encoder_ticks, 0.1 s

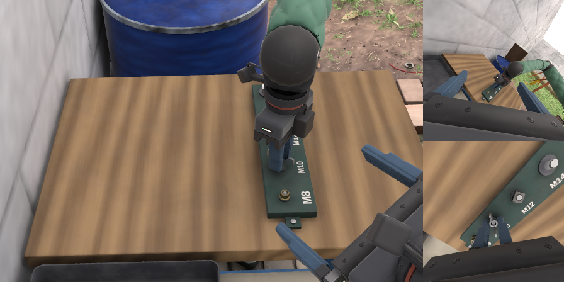R joints 112 56 -118 120 96 -76 -72, 662 -270 888, 0 0 -100, -74 -67 0, 19. L joints 49 29 -24 119 -94 64 11, 726 32 1135, 26 -94 -23, -86 -33 39, 110. Torso joints 559. Camera 931 389 1575, -16 -72 -68, -97 24 -1
3326,2687,709,3417,3139,1183,1230,19,2600,2377,1774,3397,978,2780,2179,110,559

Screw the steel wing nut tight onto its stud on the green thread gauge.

3334,2684,699,3416,3143,1188,1542,1,2600,2377,1774,3397,979,2780,2179,110,559
